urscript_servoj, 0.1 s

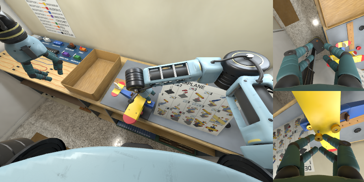R joints 90 13 -101 109 -112 97 -132, 412 -27 228, 33 -26 -91, 64 77 1, 17, tips 18 -16 131, 19 17 131, -19 8 127, -19 -8 128. L joints 110 85 -84 120 -74 112 1, 359 357 416, 0 0 -100, 80 -60 0, 26, tips 19 21 131, 19 -21 131, -19 -21 131, -19 21 131. Torso joints 857. Base. Head 5 57. Camera 123 8 693, 54 4 -84, 8 -100 0
servoj([1.5629, 0.2268, -1.7710, 1.9091, -1.9538, 1.6948, -2.3106]) # right
rq_move(216) # right
set_thumb([0.018, -0.016, 0.131]) # right
set_index([0.019, 0.017, 0.131]) # right
set_middle([-0.019, 0.008, 0.127]) # right
set_ring([-0.019, -0.008, 0.128]) # right
servoj([1.9284, 1.4751, -1.4601, 2.0869, -1.2973, 1.9553, 0.0197]) # left
rq_move(195) # left
set_thumb([0.019, 0.021, 0.131]) # left
set_index([0.019, -0.021, 0.131]) # left
set_middle([-0.019, -0.021, 0.131]) # left
set_ring([-0.019, 0.021, 0.131]) # left
set_torso([0.857])
set_base([0.000, 0.000, 0.0000])
set_head([0.0795, 0.9983])

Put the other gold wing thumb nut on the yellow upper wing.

servoj([1.5597, 0.2244, -1.7708, 1.8992, -1.9476, 1.6932, -2.3194]) # right
rq_move(250) # right
set_thumb([0.018, -0.009, 0.129]) # right
set_index([0.019, 0.006, 0.127]) # right
set_middle([-0.019, 0.007, 0.127]) # right
set_ring([-0.019, -0.007, 0.128]) # right
servoj([1.9282, 1.4755, -1.4602, 2.0864, -1.2976, 1.9551, 0.0186]) # left
set_thumb([0.019, 0.022, 0.131]) # left
set_ring([-0.019, 0.020, 0.130]) # left
